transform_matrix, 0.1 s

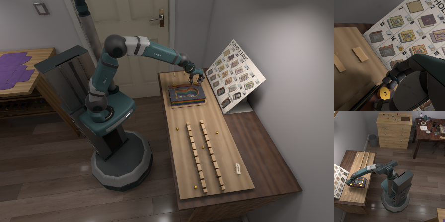R 366 540 86, 3 0 -100, 48 88 1, 32, tips 16 23 125, 24 70 125, 6 71 126. Base. Camera 755 -225 811, -41 48 -77, 78 63 -2
matrix: -0.877 0.479 0.031 0.366 0.479 0.878 -0.005 0.540 -0.030 0.011 -1.000 0.086; gripper: 0.032; thumb: 0.016 0.023 0.125; index: 0.024 0.070 0.125; middle: 0.006 0.071 0.126
base: 0.000 0.000 0.000

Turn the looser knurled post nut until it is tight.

matrix: -0.906 0.416 0.079 0.366 0.415 0.909 -0.026 0.540 -0.083 0.009 -0.997 0.084; gripper: 0.033; thumb: 0.015 0.022 0.125; index: 0.024 0.070 0.126
